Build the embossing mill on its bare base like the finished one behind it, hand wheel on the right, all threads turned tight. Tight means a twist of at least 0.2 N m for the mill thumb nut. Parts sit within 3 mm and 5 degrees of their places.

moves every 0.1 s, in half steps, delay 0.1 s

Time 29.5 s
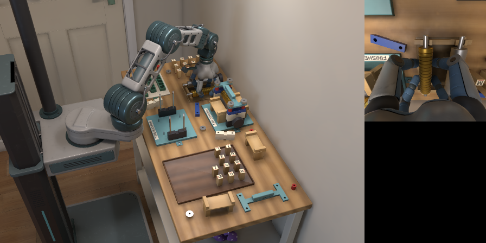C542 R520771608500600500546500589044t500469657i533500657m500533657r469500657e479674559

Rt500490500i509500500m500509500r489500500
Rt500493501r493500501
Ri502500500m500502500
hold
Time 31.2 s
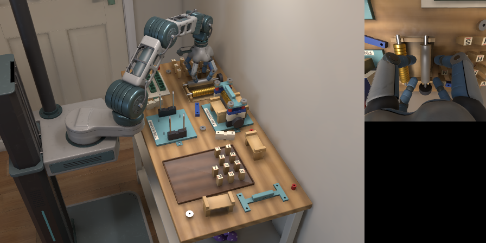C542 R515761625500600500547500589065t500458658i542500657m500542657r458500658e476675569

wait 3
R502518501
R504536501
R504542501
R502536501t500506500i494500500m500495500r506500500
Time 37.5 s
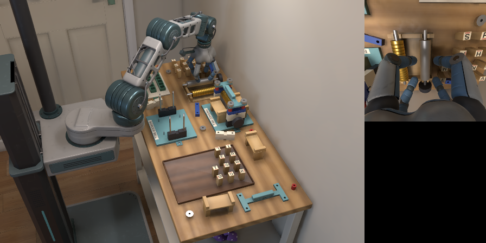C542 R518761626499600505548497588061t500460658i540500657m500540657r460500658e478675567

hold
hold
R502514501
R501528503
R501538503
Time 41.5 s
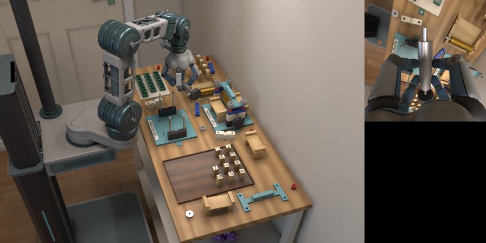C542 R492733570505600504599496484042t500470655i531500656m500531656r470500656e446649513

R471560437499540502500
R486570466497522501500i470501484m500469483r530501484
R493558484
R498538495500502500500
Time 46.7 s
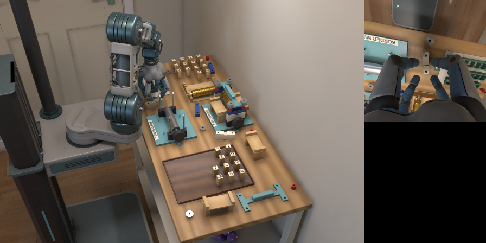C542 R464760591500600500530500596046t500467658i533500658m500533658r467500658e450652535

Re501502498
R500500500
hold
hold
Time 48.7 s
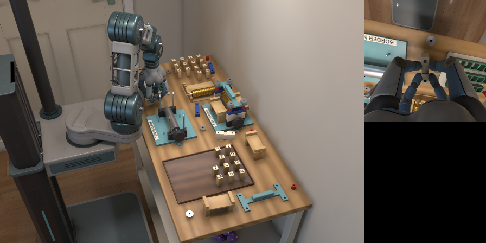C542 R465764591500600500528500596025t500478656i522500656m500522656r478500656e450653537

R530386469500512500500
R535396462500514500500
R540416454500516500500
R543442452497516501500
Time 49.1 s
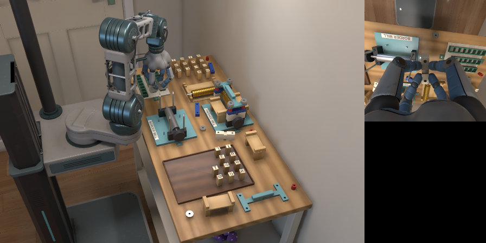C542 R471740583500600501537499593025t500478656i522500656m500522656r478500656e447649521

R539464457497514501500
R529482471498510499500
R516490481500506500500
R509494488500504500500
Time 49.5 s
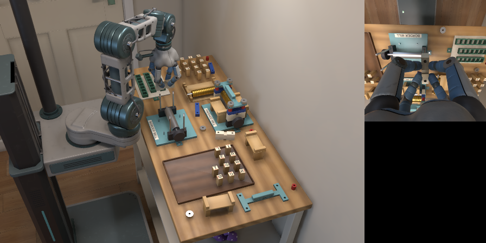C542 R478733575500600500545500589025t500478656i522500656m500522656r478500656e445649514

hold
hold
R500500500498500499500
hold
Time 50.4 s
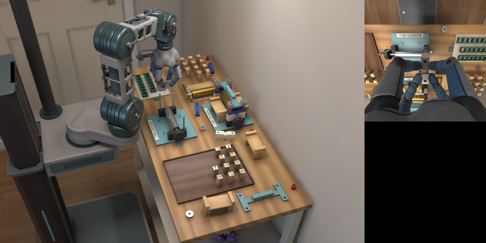C542 R479733574500600500546500589025t500478656i522500656m500522656r478500656e445649513

R501534503
R500526500
R500526500
R500536500
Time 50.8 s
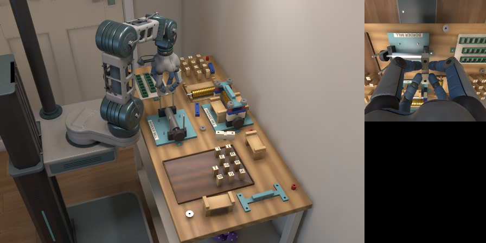C542 R479739575500600499546500589025t500478656i522500656m500522656r478500656e446649516

R500554500
R500570500
R500570500502500501500
R500560500t500509496i485500493m500485493r515500493
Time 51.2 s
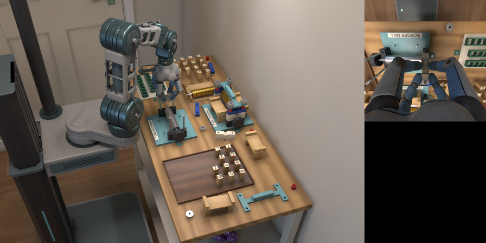C542 R479751575500600499546501589025t500478656i522500656m500522656r478500656e448650520

R501542498t500503499i495500498m500495498r505500498
R501526498500500500500t500499500i501500500m500501500r499500500
R500512500t500497500i503500500m500503500r497500500
Rt500495500i505500500m500505500r495500500
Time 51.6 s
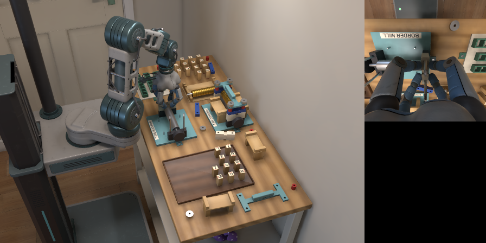C542 R479759575500600500546500589028t500477656i523500656m500524657r477500657e451651524

Rt500493500i507500500m500507500r493500500
Rt500494501i507500501m500507501r493500501
Ri504500501m500504501r496500501
R500486500
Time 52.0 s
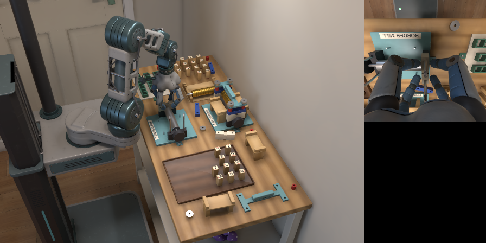C542 R479760575500600500546500589043t500469657i531500657m500531657r469500657e451651525

R500460500
R506428496t500487500i513500500m500512500r487500500
R514402491500498500500t500476500i524500500m500524500r475500500
R542408476500492500500t500470500i530500500m500530500r469500500
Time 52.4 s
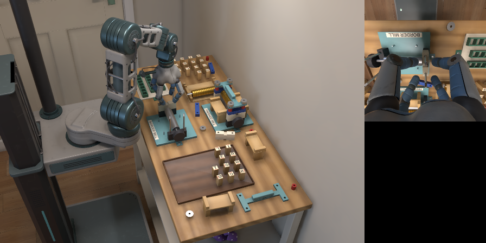C542 R480749574500600500546500589058t500461657i538500658m500538658r462500658e449650521

R576442455499480497500i522500500
R603476438500474496500t500490500
R614492431500472496500
R614498431500472496500e536508495
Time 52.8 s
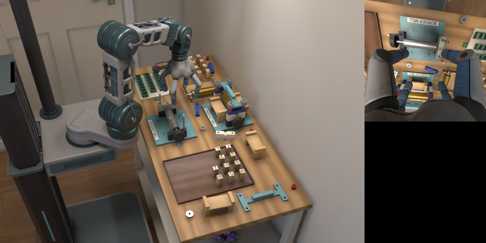C542 R496738564501600501533499594108t500436658i563500658m500563658r436500658e447649515

R614500431500472496500e543512496
R614502431500472494500m500501500e546514497
R616500432499472493500e550518499
R616500432499472493500
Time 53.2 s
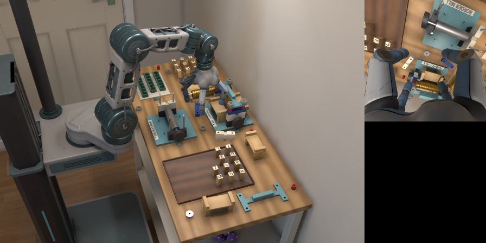C542 R519738550504600501514498599109t500435658i564500658m500564658r435500658e456652514

R614500429499472493500
R614504431500472494500
R614510436499472493500
R604530438499474493500
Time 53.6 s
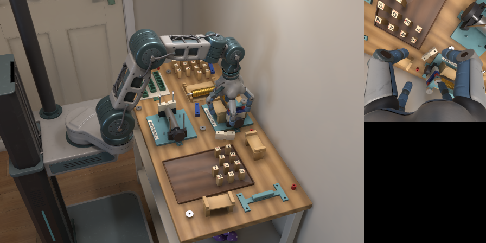C542 R542738536507600502493498600110t500435658i564500658m500564658r435500658e468657513

R590558448498478495500
R570568459500484496500
R553560470500488496500
R536542480500492496500
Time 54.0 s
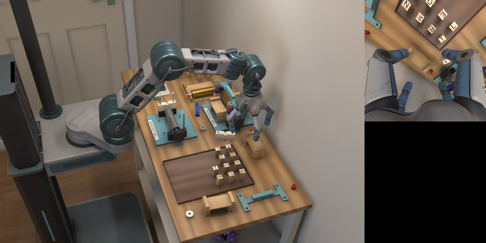C542 R559748525508600503479499598110t500435658i564500658m500564658r435500658e483666511

R522528487500494496500
R511516494
hold
hold
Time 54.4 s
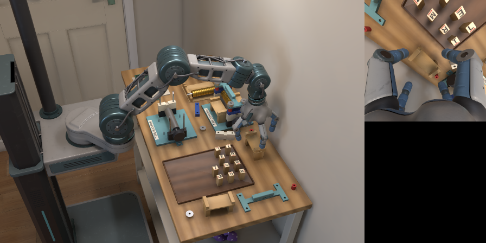C542 R563754523510599503475500597110t500435658i564500658m500564658r435500658e487670510

hold
hold
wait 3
R501518503
R503536503
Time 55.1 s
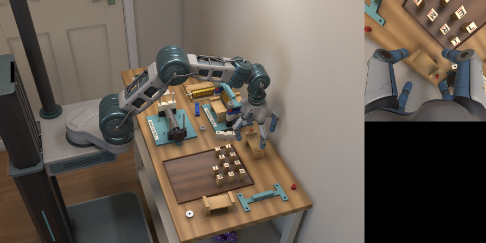C542 R563754523511599503475500597110t500435658i564500658m500564658r435500658e487670510

R503544503
R501538503t500505500i495500500m500495500r505500500
R500526500r510500500
R500516500t500505500r504500500
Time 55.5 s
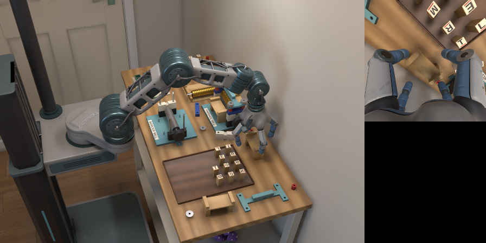C542 R563761523510599503475500597108t500437658i563500658m500564658r436500658e489672511

R500508500t500505500i495500500m500495500r505500500
Rt500505500i495500500m500495500r503500500
Rt500502500i497500500m500497500
Rt500506499i491500499m500489499r510500499
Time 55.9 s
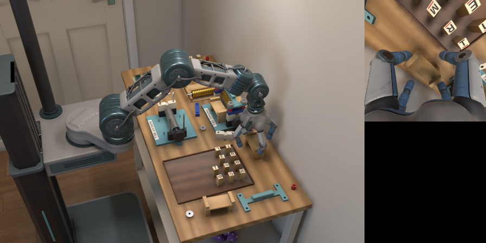C542 R563763523510599503475500597097t500442658i557500658m500559658r443500658e490673511

Rt500511498i484500497m500482497r517500497
R497486501t500512498i483500497m500480497r517500497
R492462503t500509499i493500499m500485498r507500499
R468440509t500506500i504500501m500490499r496500501
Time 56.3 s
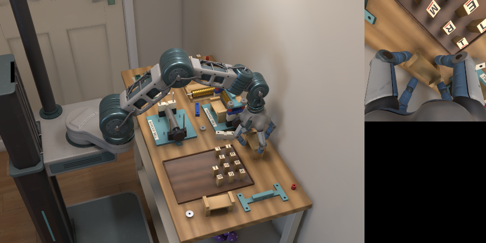C542 R563762523510599503476500597094t500444657i541500655m500557657r459500655e490672511

R434430521500498500500t500504500i510500502m500493500r491500502
R405432529t500502500i510500501m500495500r490500501e414442489
R388440533499498502500t500502500i509500501m500497500r492500501
R383448535499498502500t500501500i507500501m500498500r493500501
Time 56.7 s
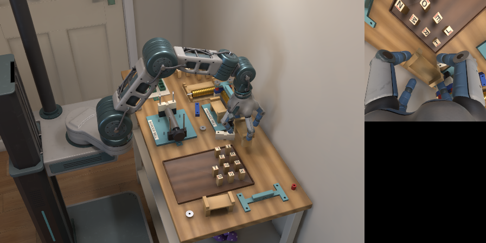C542 R549748528511599503475500597096t500443657i550500657m500558658r451500657e477662510

R382450537t500501500r495500500
R379452538499498502500t500504500i498500500m500494500r501500500
R380452536t500507500i492500499m500488499r508500499
R380452536501498503500t500511499i485500498m500482498r515500498
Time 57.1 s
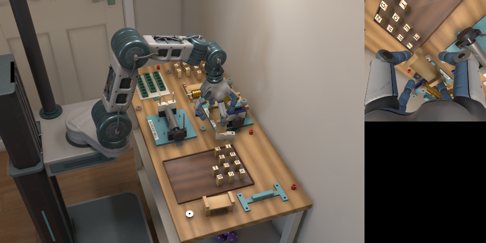C542 R524738536511599502473501596096t500443657i554500658m500558658r447500657e456653508

R380450536t500510499i490500498m500484498r511500498
R379454538501498503500t500511499r506500499
R379460540t500508499i502500500m500488498r498500500
R377474539499496504500t500507499i505500501m500490499r494500501
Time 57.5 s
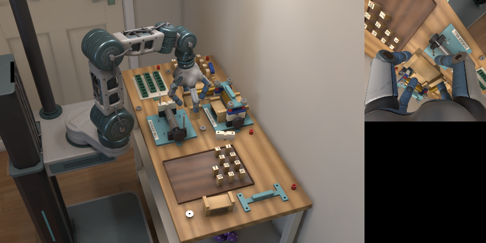C542 R500728544512599503472500596095t500444658i543500656m500558658r459500656e438649501

R375490538t500505499i507500501m500492499r493500501
R394524533t500504500i506500501m500493500r494500501
R428566523i505500501m500494500r495500501
R458586513t500504500i504500501e509492510
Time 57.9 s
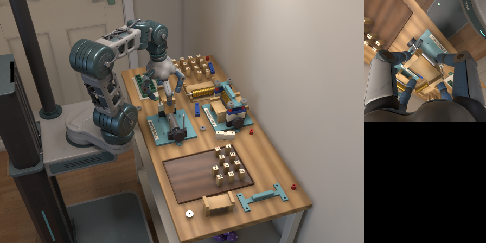C542 R477730552511599503471501596096t500443657i549500657m500558658r452500657e432650491

R474576507501498503500t500503500m500495500r497500501
R483554504i502500500r498500500
R494532504i502500500r498500500
R499518504i501500500r499500500
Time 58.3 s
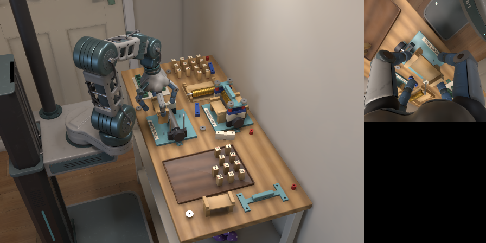C542 R472744553510599503470500595096t500443658i553500657m500559658r449500657e434649493

R498506499t500505500i498500500m500491499r502500500
Rt500506499i495500499m500489499r505500499
hold
Ri498500500m500491500r502500500
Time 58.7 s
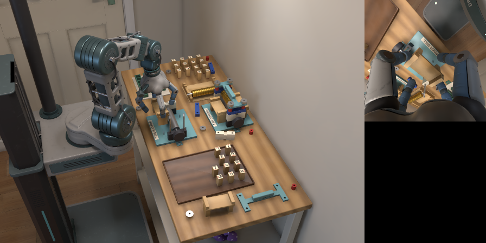C542 R472745553510599503470500595095t500444657i550500657m500558658r451500657e434649494

Rt500504500i501500500m500492499r499500500
Ri503500500m500493499r497500500
Rt500503500m500494499
R500500500i503500501r497500501
Rm500495500
Rt500504500i501500500m500494500r499500500
R500502500t500505500i497500500m500492500r503500500
R502518501t500506499i496500499m500490499r504500499
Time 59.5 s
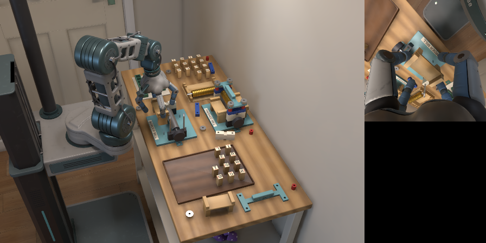C542 R472745553510599503470500595096t500443657i553500658m500559657r448500658e434649494

R504536501m500491499
R504548501t500505500i499500500m500492500r501500500e508496533
R504548501t500504500i502500500m500493499r498500500e507498535
R500538500t500503500m500494499e505502526
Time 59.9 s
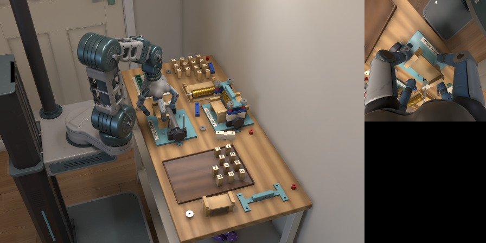C542 R473752554510599503470500595096t500444657i550500657m500558658r452500657e436649498

R501526503i503500500m500494500r497500500e504502517
R500518500m500495500
R498516499t500502500m500496500
R496514499t500501500i499500500m500498500r501500500
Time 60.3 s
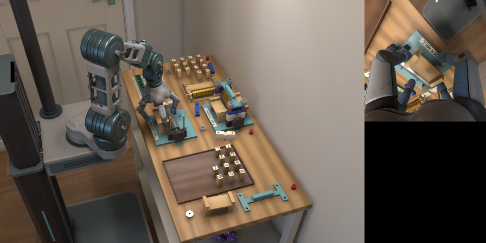C542 R473758554510599503470500595096t500443657i552500657m500559658r449500657e437649503

R498512499t500499500i499500500m500501500r501500500
R498506499t500497500i502500500m500503500r498500500
Rt500495500i505500500m500505500r495500500
R500500500t500493500i511500500m500507500r488500500
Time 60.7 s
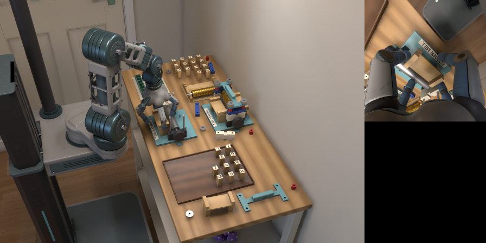C542 R472760554510599503470500595099t500442658i552500657m500560658r449500657e438649504

Rt500496500m500502500
hold
R500500500
hold
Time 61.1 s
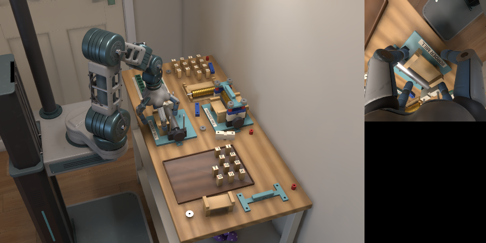C542 R472760554510599503470500595109t500436658i562500657m500565658r438500657e438649504

R500484500
R500458500
R507424499t500512500i487500501m500488500r513500501
R519396497
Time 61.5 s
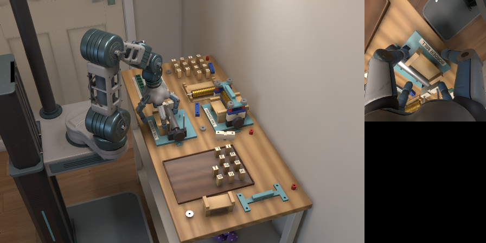C542 R472757554510599503470500595109t500436658i563500657m500564658r437500657e437649502

R549400491501492498500t500512500i488500500m500488500r512500500
R590430484503482497500t500512500i488500500m500488500r512500500
R621464477503476497500t500512500i487500500m500488500r512500500
R636484473504474495500t500512500i488500500m500488500r512500500
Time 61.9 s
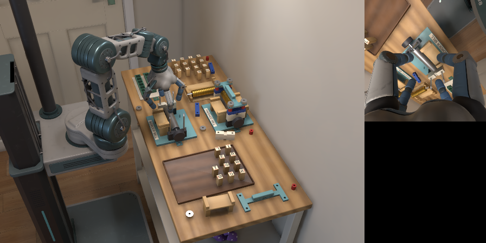C542 R482738552511599505465499594079t500452658i549500658m500550658r452500658e433649495

R638496473505474493500t500513500i487500500m500487500r513500500
R638502473505476493500t500506500i494500500m500489500r506500500
R638514473505476493500t500505500i494500500m500494500r505500500
R635530474505474493500t500503499i497500499m500497499r503500499
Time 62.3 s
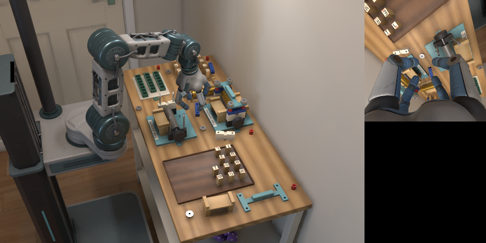C542 R510736546512599511448497586049t500467658i534500658m500535658r466500658e444650503

R614556479505478493500t500507498i491500497m500493497r509500497e589536514
R579586484505486493500t500501500i499500500m500499500r501500500e576540509
R545596490m500500501
R521584496501498496500t500497501
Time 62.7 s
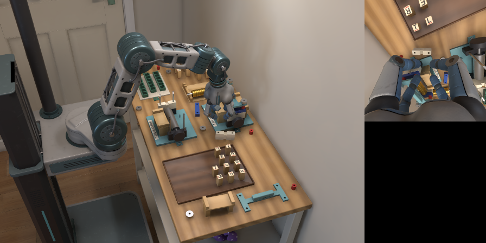C542 R531744542513598515437496577039t500471657i529500656m500530656r471500656e462656506

R508562501
R503540499
R500520500
R500508500
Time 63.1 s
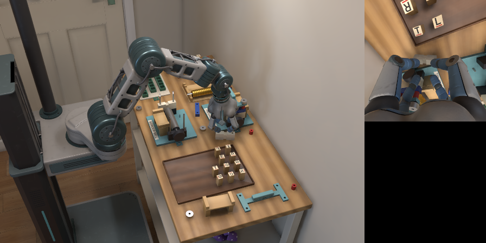C542 R535760541514598516435497576043t500469658i531500658m500531658r469500657e468660508

R499502502500498500500
hold
R500500500
hold
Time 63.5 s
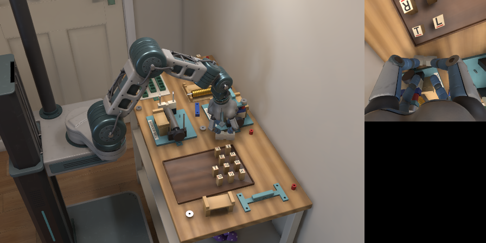C542 R536761541514598516435497576043t500469658i531500658m500531658r469500657e469661508

hold
hold
R501520503
R500538504
R501546503
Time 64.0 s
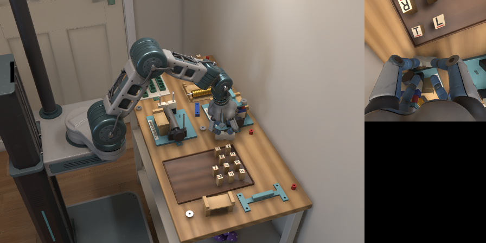C542 R536764541514598516434497575043t500469658i531500658m500531658r469500657e469661508

R500542500t500505500i495500500m500494500r505500500
R500530500
R500520500t500505500i495500500m500494500r505500500
Rt500502499i497500499m500497499r503500499
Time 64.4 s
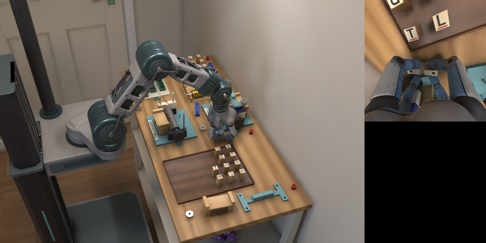C542 R536771541514598516434497575034t500473658i527500658m500526658r473500658e473664509

Rt500507497i490500496m500490496r510500496
Rt500511495i483500492m500483492r517500492
R500500500t500514494i478500489m500478489r521500490
Rt500513494i478500489m500479489r520500490
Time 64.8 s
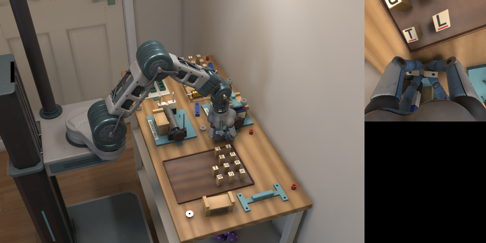C542 R536772541514598516434497575026t500477656i523500656m500522656r477500656e473664510

R498486499i479500489
R497460501i480500490m500481490r518500491
R487440501499518502500t500511495
R472434500498552506500r517500492
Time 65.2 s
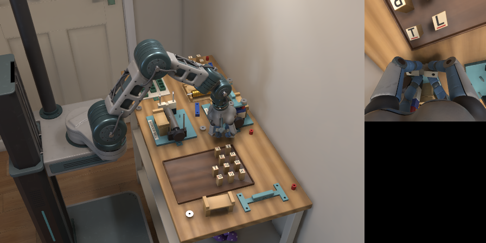C542 R535769541514598516435497576025t500477656i523500656m500522656r478500656e472663509

R457438500497580512500
R448442501499596514500
R444446501499602514500i481500491m500482491
R444448501496606516500
